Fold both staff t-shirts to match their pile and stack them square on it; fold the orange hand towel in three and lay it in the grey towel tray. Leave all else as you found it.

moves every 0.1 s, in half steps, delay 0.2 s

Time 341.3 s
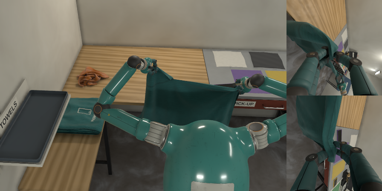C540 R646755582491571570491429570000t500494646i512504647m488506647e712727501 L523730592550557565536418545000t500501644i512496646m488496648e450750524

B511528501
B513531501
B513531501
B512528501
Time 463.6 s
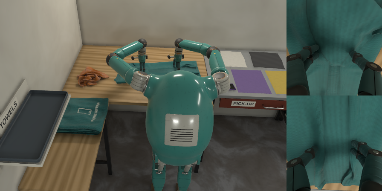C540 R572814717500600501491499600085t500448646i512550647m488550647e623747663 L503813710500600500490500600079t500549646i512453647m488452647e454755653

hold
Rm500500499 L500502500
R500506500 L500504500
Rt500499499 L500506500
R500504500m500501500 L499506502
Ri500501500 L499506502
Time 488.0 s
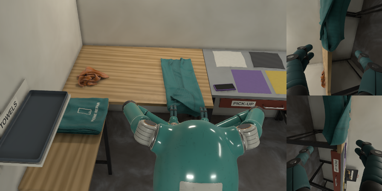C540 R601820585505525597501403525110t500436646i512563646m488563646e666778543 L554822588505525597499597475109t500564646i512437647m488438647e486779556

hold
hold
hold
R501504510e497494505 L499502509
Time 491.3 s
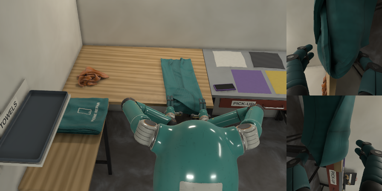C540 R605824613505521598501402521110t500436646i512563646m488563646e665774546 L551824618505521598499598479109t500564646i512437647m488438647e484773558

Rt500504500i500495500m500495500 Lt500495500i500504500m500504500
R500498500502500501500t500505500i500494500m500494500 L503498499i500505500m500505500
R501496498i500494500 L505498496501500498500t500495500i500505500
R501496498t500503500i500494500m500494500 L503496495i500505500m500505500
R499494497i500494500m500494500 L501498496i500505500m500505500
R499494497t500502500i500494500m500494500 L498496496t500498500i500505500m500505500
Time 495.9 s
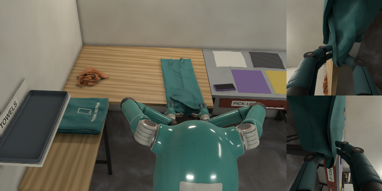C540 R604817608505520598501402520001t500490647i512508648m488507649e668771545 L551820612505520598500598480004t500510645i512489648m488489648e483772558

Rt500514493i500490495m500488494 L498506499497502501500
Rt500525487i500484491m500482490
Rt500532482i500479487m500477487
Rt500530483i500479488 L500508500
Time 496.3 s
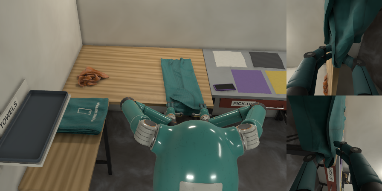C540 R604817608505520598501402520000t500489647i512506648m488506648e668771545 L551820612505520598499598480003t500510645i512489648m488489648e483772558

hold
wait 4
R500492493494502501500 L498498492493500500500
R500484486490502501500e505476503 L498490484487500501500
R498478482486500500500 L499482480484500502500
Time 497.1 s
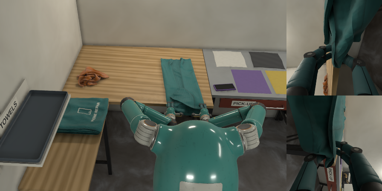C540 R604816607506523597502403523000t500491646i512505647m488505647e668770545 L551820611505523597499597477003t500510645i512489648m488489648e482771558

R497476476486500500500 L500476478484498502500
R497474472486500500500 L499474476484498502500
R498474470486500500500 L499474473486500500500e492472502
R498472467483500501500 L497474472484500499500e487468501
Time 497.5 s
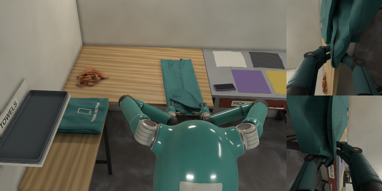C540 R604812603505532595502405532000t500491646i512505647m488505647e670764545 L551816606504533594498595467003t500510645i512490648m488490648e480766558

R497472465483500501500 L497472472483500501500e490468501
R497468465482500502500 L498468470482500502500e492466502
R499466466480500501500m500478488 L498466470480500501500
R500462467480500501500 L500464471480500501500
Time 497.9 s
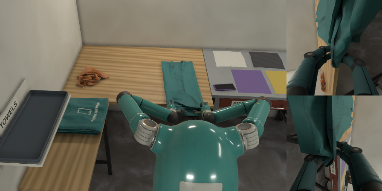C540 R603805594505545589503411545000t500491646i512505647m488505647e672758545 L550809599505546589498589454003t500510645i512490648m488490648e478759558

R499458468480502501500 L498462470480500501500m500524488
R498456467478502500500e503450499 L499460468478498500500
R497454469478500500500 L498456470477498502500
R498454470478500500500 L498456470477500502500
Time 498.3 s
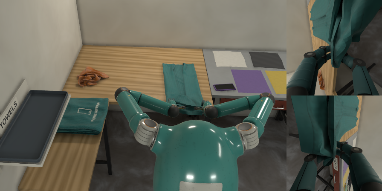C540 R603798588505557582503418557000t500491646i512505647m488505647e674749544 L550802593504557582498582443003t500510645i512490647m488490648e476752558

R500454471477500502500 L497456472477500502500
R498452474477500502500 L499454473480500501500e492452494
R498452477480500501500 L499454476480500501500
R500452478481500500500 L500456478480500501500
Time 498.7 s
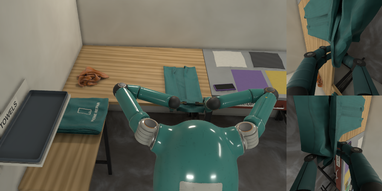C540 R603786581504571571504429571000t500491646i512505647m488505647e675740543 L549791586504571570496571429003t500511646i512491647m488491648e474742557

R500454478481502500500 L499456480480500501500
R499454480482502502500e500460488 L499456480483500501500e496482495
R499454483483500501500 L499456480483500501500e498464492
R498456484483500501500 L499458483483500501500
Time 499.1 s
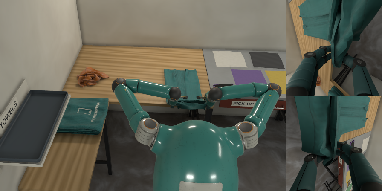C540 R602777576503580560505439579000t500491646i512505647m488505647e675731541 L549782581504580560496560420002t500511646i512491647m488491648e473735555

R498456484484500502500 L500456486484500502500
R499460487486500500500 L498462484484500502500
R499458490487500501500 L499462487487498501500
R499462490487500501500 L499464490487500501500
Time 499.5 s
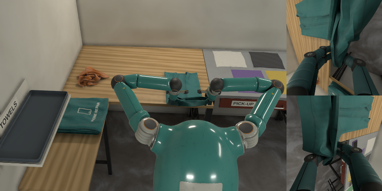C540 R602769573503585552505448585000t500491646i512505647m488505647e675725539 L549774578503586551495551414002t500511646i512491647m488491647e473728553

R501464491488500500500 L499466490487500501500
R500468493488500500500 L498468492490500501500
R499472494490500501500 L499474494490500501500
R499482497 L499484497t500474485
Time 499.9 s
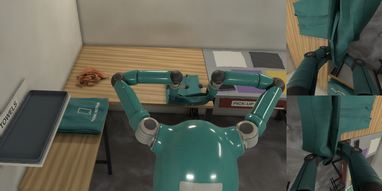C540 R602761570503590544505456590000t500491646i512505647m488505647e674721538 L549767575502590544495544410002t500511646i512491647m488492647e474724553

L501494498
hold
hold
hold
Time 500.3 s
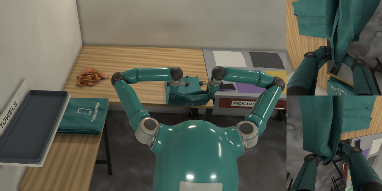C540 R602759570502591542505458591000t500491646i512505647m488505647e674720538 L549765575502591541495541409002t500511646i512491647m488492647e474723552

hold
hold
hold
hold
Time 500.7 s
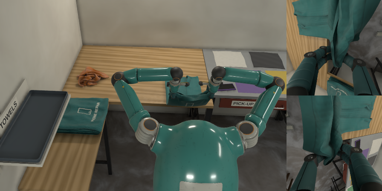C540 R602759570502591542505458591000t500491646i512505647m488505647e674720538 L549765575502591541495541409002t500511646i512491647m488492647e474723552

hold
hold
hold
hold
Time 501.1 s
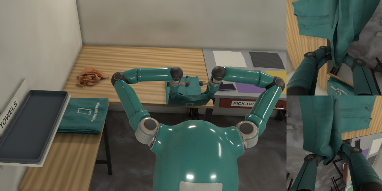C540 R602759570502591542505458591000t500491646i512505647m488505647e674720538 L549765575502591541495541409002t500511646i512491647m488492647e474723552

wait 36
R499492497497500501500 L499492497
R499484494 L500484493497500501500
R501478491497500501500 L499478490
R499476490496500499500 L499474490497500501500
R499476490 L498472489496500499500
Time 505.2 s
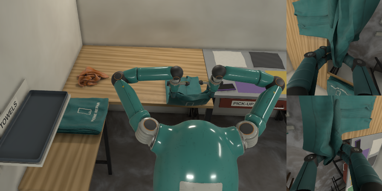C540 R602755568502591540505460591000t500491646i512505647m488505647e674719537 L549762573502592540495540409002t500511646i512491647m488492647e474722552

R499476490496500499500 L499474490
R501478491 L499478490497500501500
R500482493497500501500 L501482491497500501500
R501490496 L501490496
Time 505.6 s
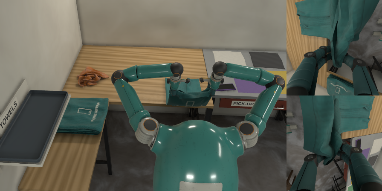C540 R602750566502593538505462592000t500491646i512505647m488505647e673717537 L549756571502592538495538408002t500511646i512491647m488492647e475719551

hold
hold
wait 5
B502500500
B509500500
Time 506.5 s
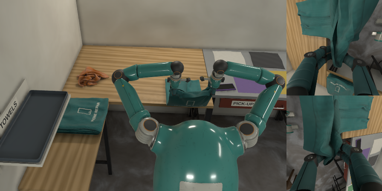C540 R602750566502593537505463593000t500491646i512505647m488505647e673716537 L549756571502593538495538407002t500511646i512491647m488492647e475719551

B521500500
B534501500
B545501499
L498502506 B554501499
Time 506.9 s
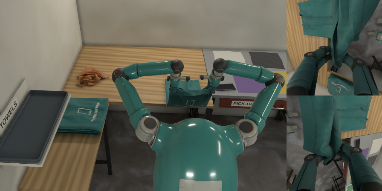C540 R602749573502593538505462592000t500491646i512505647m488505647e673716545 L549755578502592538495538408002t500511646i512491647m488492647e475719559

B560501500
B564501500
B564501499
B561501499
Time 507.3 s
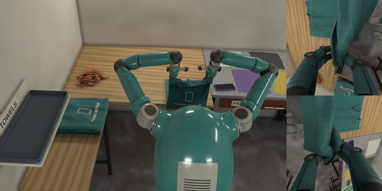C540 R604750603502593537505463593000t500491646i512505647m488505647e674716570 L550755607502593538495538408002t500511646i512491647m488492647e476719584

B555501500
B547501500
B537500499
B525500499
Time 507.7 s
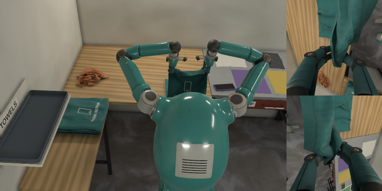C540 R605750624502593537505463593000t500491646i512505647m488505647e675716594 L551756629502593537495537407002t500511646i512491647m488492647e477719609

B512500500
hold
hold
hold
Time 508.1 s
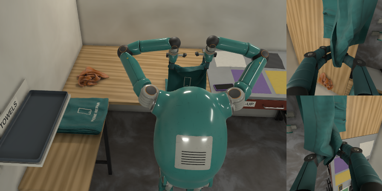C540 R605750630502593537505463593000t500491646i512505647m488505647e675716601 L552755635502593537495538407002t500511646i512491647m488492647e478719616

hold
hold
hold
hold
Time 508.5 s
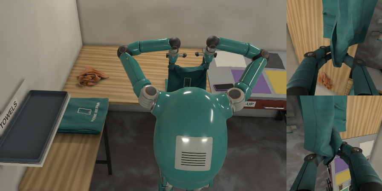C540 R605750630502593537505463593000t500491646i512505647m488505647e675716600 L552756635502593538495538407002t500511646i512491647m488492647e477719615

hold
hold
hold
hold
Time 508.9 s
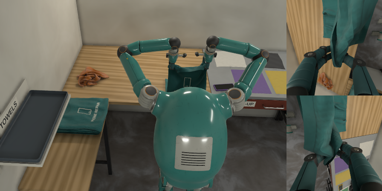C540 R605750630502593537505463593000t500491646i512505647m488505647e675716600 L552755635502593538495538408002t500511646i512491647m488492647e477719616

hold
hold
hold
hold
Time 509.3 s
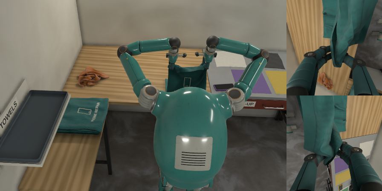C540 R605750630502593537505463593000t500491646i512505647m488505647e675716600 L552755635502593538495538408002t500511646i512491647m488492647e477719616

hold
hold
hold
hold
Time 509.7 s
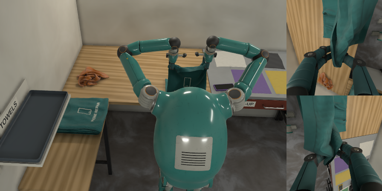C540 R605750630502593537505463593000t500491646i512505647m488505647e675716600 L552755635502593538495538408002t500511646i512491647m488492647e477719616

hold
hold
hold
hold
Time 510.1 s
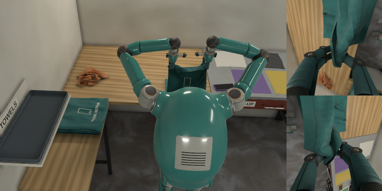C540 R605750630502593537505463593000t500491646i512505647m488505647e675716600 L552755635502593538495538408002t500511646i512491647m488492647e477719616

hold
hold
R498504511497500501500 L497502508497500501500
R496506521494500501500 L496506517494500501500
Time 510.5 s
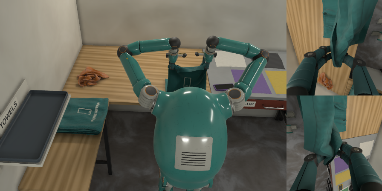C540 R605750630502593537505463593000t500491646i512505647m488505647e675716600 L552755635502593537495538407002t500511646i512491647m488492647e477719616

R496510528493500500500 L496510521493500500500
R495512530493500500500 L495510523493500500500
R495512533493500500500 L493510524492500502500
R494514534492500502500 L494512527490500501500
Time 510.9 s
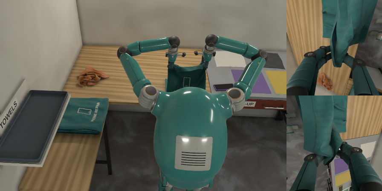C540 R604752636502595532505468595000t500491646i512505647m488505647e674718603 L550757640502595532495532406002t500511646i512491647m488492647e477721616

R496518536490500501500 L496516528490500501500
R496520536490498501500 L495518530490500501500
R496520536492498502500 L496520528490500501500
R496520536493500500500 L496520528490500501500
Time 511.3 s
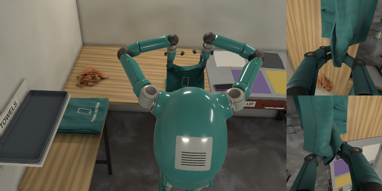C540 R603756643501597525505475597000t500491646i512505647m488505647e671721606 L549761646501597525495525403002t500511646i512492647m488492647e478724617

R495524533491500499500 L496522528492500502500
R496526531490500501500 L496524528493500500500
R497526529492500502500 L497524527491500499500
R498526528493500500500 L496524524492500502500
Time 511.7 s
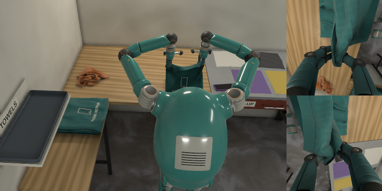C540 R602760650501598519505481598000t500491646i512505647m488505647e667725610 L549765651501598519495519402002t500511646i512492647m488492647e479727619

R498524525493500500500 L497524522492500502500
R497524522494500501500 L498522521493500500500
R498522521494500501500 L498520518496500499500
R499520516496500499500 L497520515496500499500
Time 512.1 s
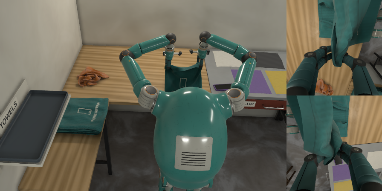C540 R601766656500599513505487599000t500491646i512505647m488505647e664728612 L548771656501599512495512401002t500511646i512492647m488492647e480730621

R499512509 L499512509
R501504503
hold
hold
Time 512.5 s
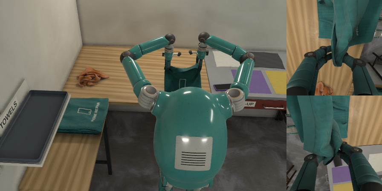C540 R601769657501599511505489599000t500491646i512505647m488505647e663730613 L548773658501599511495511401002t500511646i512492647m488492647e481732621

hold
R500500500497500501500
hold
R500500500500500500500
hold
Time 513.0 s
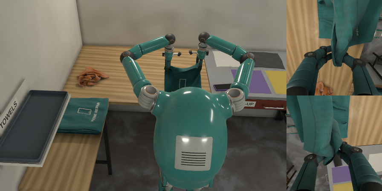C540 R601769657500599510505490599000t500491646i512505647m488505647e663730613 L548773657501599511495511401002t500511646i512492647m488492647e481732621

hold
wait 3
R498488492 L499490494502500501500
R498478484503500499500e503480492 L498478489
R497470479506500499500 L497470483504500501500
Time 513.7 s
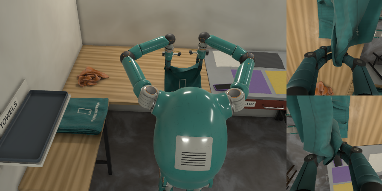C540 R601768657501599511505489599000t500491646i512505647m488505647e663729613 L548773657501599511495511401002t500511646i512492647m488492647e481732621

R497470476504500501500 L494470480506500499500e486480488
R494468472504500501500 L497470476506500499500e487474487
R494470470507500500500 L496472473507500500500e491478489
R495472468507500500500 L494476472507500500500
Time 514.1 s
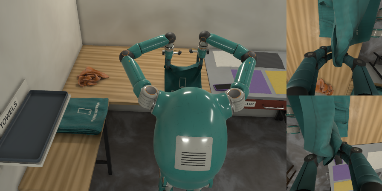C540 R601762652501599514505486599000t500491646i512505647m488505647e665724611 L547767654501599515495515401002t500511646i512492647m488492647e479727619

R494472465506500499500 L494474470507500500500
R492478461503500499500 L493482467
R492482461502500501500 L492488466503500499500
R493484460 L493492464
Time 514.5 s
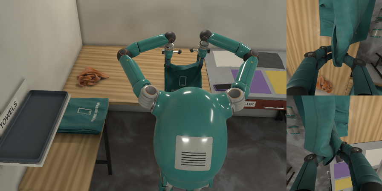C540 R599756644501598519505481598000t500491646i512505647m488505647e666721609 L546761647501598520495520402002t500511646i512492647m488492647e476724617

R491488458e503476488 L493492464
R490490457e504468483 L492494461
R491490458e503472485 L491494463
R492492461 L491496463
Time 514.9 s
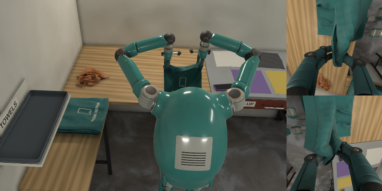C540 R598753636501598520505480598000t500491646i512505647m488505647e667717606 L544760640501598521495521402002t500511646i512492647m488492647e473723614

R491494463 L493498467
R492496466 L494500470
R493498471 L493498474
R497498483 L495498485
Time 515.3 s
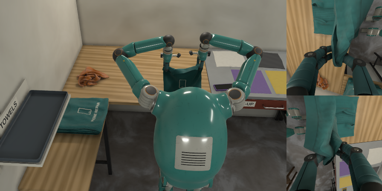C540 R595752627501598520505480598000t500491646i512505647m488505647e667714605 L542759631501598521495521402002t500511646i512492647m488492647e470722612

R499500494 L499500494
hold
R500500500
hold
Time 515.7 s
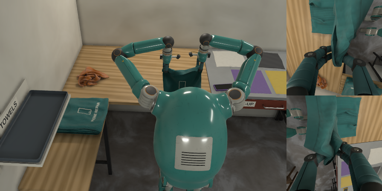C540 R595752625501598520505480598000t500491646i512505647m488505647e667713605 L542759629501598521495521402002t500511646i512492647m488492647e469722612

hold
hold
R500498500
hold
